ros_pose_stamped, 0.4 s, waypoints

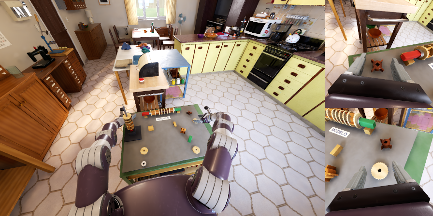R 593 -459 57, 59 42 -70, 58 -82 0, 74. L 751 140 67, 79 -38 -49, -43 -90 1, 71. Base. Camera 24 -17 837, 69 -14 -71, -19 -98 0
right_pose: {position: {x: 0.5925, y: -0.4594, z: 0.0565}, orientation: {x: -0.878, y: -0.278, z: -0.371, w: 0.119}}
right_gripper: {position: 0.0738}
left_pose: {position: {x: 0.7505, y: 0.1405, z: 0.0671}, orientation: {x: 0.842, y: -0.188, z: 0.492, w: 0.113}}
left_gripper: {position: 0.0710}
base: {forward: 0.0000, left: 0.0000, turn_left: 0.000}

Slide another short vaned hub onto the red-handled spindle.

right_pose: {position: {x: 0.5938, y: -0.4568, z: 0.0577}, orientation: {x: -0.878, y: -0.278, z: -0.372, w: 0.119}}
left_pose: {position: {x: 0.7564, y: 0.1378, z: 0.0324}, orientation: {x: 0.842, y: -0.187, z: 0.492, w: 0.113}}
base: {forward: 0.0001, left: -0.0001, turn_left: 0.000}
